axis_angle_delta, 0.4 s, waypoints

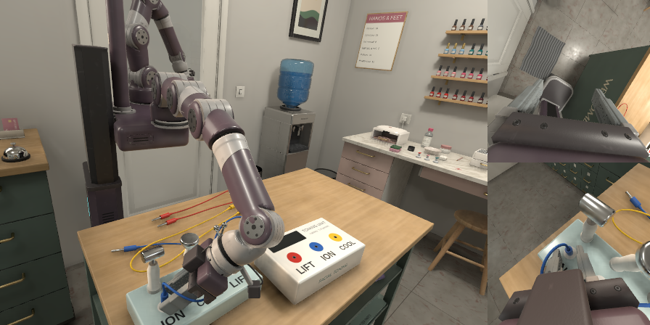R -98 -676 71, -61 33 -72, 44 90 3, 31. L 300 255 263, 28 -9 -96, 41 -89 21, 94. Base. Camera -213 -1046 499, 52 77 -36, 85 -53 9

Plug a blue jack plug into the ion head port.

right position: 2.1 -1.1 2.6; rotation: 0.71 -0.06 0.70 0.1
left position: 0.0 0.0 0.0; rotation: -0.94 0.32 -0.09 0.1
base: 0.0 0.0 0.0
